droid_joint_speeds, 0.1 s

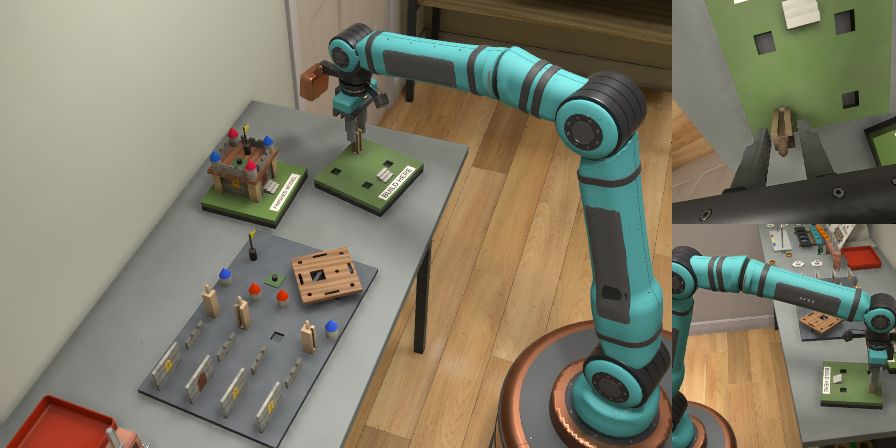R joints 34 13 90 0 77 -5, 661 -406 83, 0 0 -100, 48 88 0, 29. Camera 491 995 1214, 11 -69 -71, -99 -12 -4

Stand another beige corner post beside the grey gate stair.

[-0.02, -0.03, -0.20, 0.00, 0.24, 0.02, 0.74]
